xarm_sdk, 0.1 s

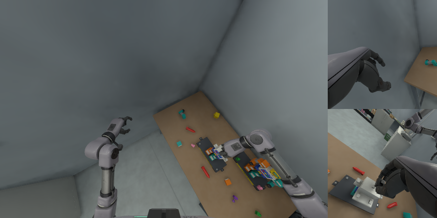R 252 -386 246, 0 0 -100, -48 88 0, 22, tips 15 27 124, 22 65 126, 5 64 125, -12 42 56, -28 40 51. L 404 213 329, 30 -29 -91, -94 7 -33, 31, tips 15 -14 125, 23 -78 126, 5 -44 74, -11 -40 66, -27 -38 60. Base. Head 0 66. Camera 219 0 980, 41 0 -91, 0 -100 0
right.set_servo_cartesian([251.6, -385.8, 246.2, -179.9, 0.3, -151.6])
right.set_gripper_position(199)
right.move_thumb(15.1, 27.0, 124.4)
right.move_index(22.0, 64.7, 125.7)
right.move_middle(5.0, 64.2, 125.2)
right.move_ring(-11.7, 42.1, 55.8)
right.move_little(-27.6, 39.6, 51.1)
left.set_servo_cartesian([403.6, 212.8, 329.1, -160.0, -14.5, -99.5])
left.set_gripper_position(279)
left.move_thumb(15.1, -14.4, 124.5)
left.move_index(23.3, -78.3, 125.7)
left.move_middle(5.0, -43.6, 74.3)
left.move_ring(-11.3, -40.4, 66.1)
left.move_little(-27.1, -37.9, 59.7)
base.move(0.0, 0.0, 0.0)
head.move(0.1, 66.0)

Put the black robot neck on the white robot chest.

right.set_servo_cartesian([247.7, -389.3, 233.4, -179.8, 0.0, -150.6])
right.set_gripper_position(68)
right.move_thumb(16.4, 41.7, 120.9)
right.move_index(21.1, 56.4, 123.5)
right.move_middle(5.0, 56.9, 122.4)
right.move_ring(-11.6, 42.1, 55.8)
right.move_little(-27.3, 39.3, 51.9)
left.set_servo_cartesian([403.6, 214.2, 329.3, -160.0, -14.4, -99.4])
left.set_gripper_position(283)
left.move_thumb(15.1, -13.8, 124.5)
left.move_index(23.1, -78.4, 125.7)
left.move_middle(5.0, -43.6, 74.4)
left.move_ring(-11.5, -40.3, 66.2)
left.move_little(-27.4, -37.9, 59.8)
base.move(0.0, 0.2, 0.0)
